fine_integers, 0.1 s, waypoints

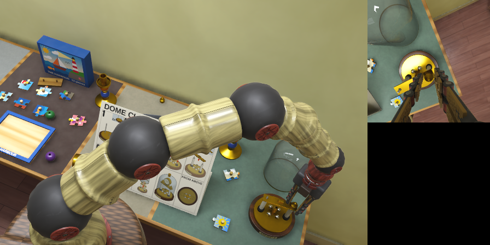R 347 -615 137, 0 0 -100, -55 -83 0, 29. Base. Camera -265 -241 1245, 61 3 -79, 15 -98 9
34737,-61549,13727,-30052,9082,-8,2921,0,0,0

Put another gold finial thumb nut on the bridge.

35477,-60409,17515,-30089,8920,11,2924,67,-53,1
